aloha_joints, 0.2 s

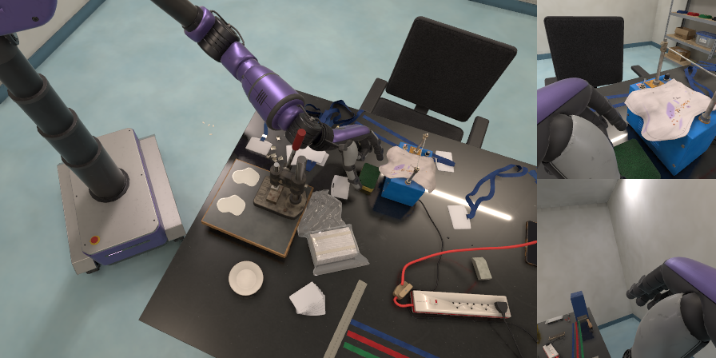R joints 15 23 -26 136 28 -51 58, 633 -16 494, 24 84 -48, 90 -1 43, 168, tips 26 -19 216, 37 182 218, 7 183 219, -22 184 213, -49 181 180. L joints 4 37 8 80 -14 -73 129, 649 1010 61, 54 31 -78, 50 -86 0, 86, tips 26 -5 218, 26 -158 220, 11 -76 130, -17 -70 115, -38 -68 104. Torso joints 618. Camera 1115 429 1169, -45 18 -88, 38 93 0
[0.076, 0.638, 0.143, 1.397, -0.240, -1.271, 2.252, 0.51, 0.026, -0.005, 0.218, 0.026, -0.158, 0.220, 0.011, -0.076, 0.130, -0.017, -0.070, 0.115, -0.038, -0.068, 0.104, 0.261, 0.409, -0.446, 2.382, 0.486, -0.882, 1.010, 1.00, 0.026, -0.019, 0.216, 0.037, 0.182, 0.218, 0.007, 0.183, 0.219, -0.022, 0.184, 0.213, -0.049, 0.181, 0.180, 0.618]

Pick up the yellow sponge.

[0.097, 0.628, 0.117, 1.338, -0.266, -1.237, 2.289, 0.51, 0.026, -0.005, 0.218, 0.026, -0.158, 0.220, 0.011, -0.076, 0.131, -0.017, -0.070, 0.115, -0.037, -0.068, 0.104, 0.264, 0.410, -0.446, 2.380, 0.489, -0.882, 1.010, 1.00, 0.026, -0.018, 0.216, 0.037, 0.182, 0.218, 0.007, 0.183, 0.219, -0.022, 0.184, 0.213, -0.049, 0.181, 0.180, 0.617]
